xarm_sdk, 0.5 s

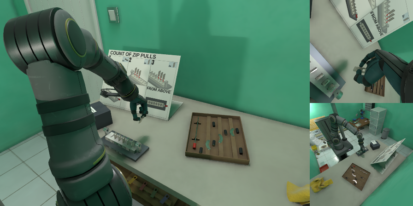R 410 192 102, -17 -23 -96, 98 2 -18, 4, tips 15 27 91, 16 49 92, 5 38 52. Base. Camera -45 -219 507, 70 53 -48, 58 -81 -5
arm.set_servo_cartesian([410.3, 192.1, 101.8, -169.2, 13.0, 93.8])
arm.set_gripper_position(43)
arm.move_thumb(14.9, 26.5, 90.7)
arm.move_index(16.5, 48.9, 91.9)
arm.move_middle(5.4, 37.5, 52.4)
base.move(0.0, 0.0, 0.0)

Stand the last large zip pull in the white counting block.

arm.set_servo_cartesian([353.3, 287.9, 78.1, -181.6, 35.7, 87.4])
arm.set_gripper_position(0)
arm.move_thumb(15.1, 33.5, 87.7)
arm.move_index(16.0, 43.0, 88.9)
arm.move_middle(5.4, 37.5, 52.3)
